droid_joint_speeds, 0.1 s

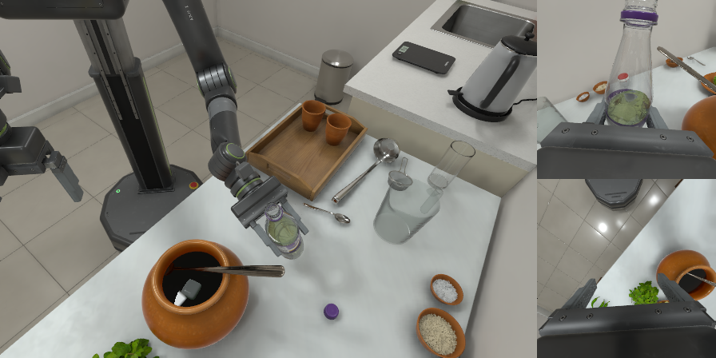R joints 64 -19 56 -2 -116 29, 608 59 297, 0 0 -100, 0 100 0, 110. L joints 16 20 76 140 37 44, 663 472 170, 81 52 -27, 44 -84 -32, 57. Torso joints 845. Camera 937 358 692, -63 14 -76, 15 99 6

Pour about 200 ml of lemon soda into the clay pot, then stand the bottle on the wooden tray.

[0.00, 0.00, 0.00, 0.00, 0.00, 0.00, 0.00, -0.02, -0.20, 0.13, -0.42, 0.40, -0.50, 0.50, 0.000]
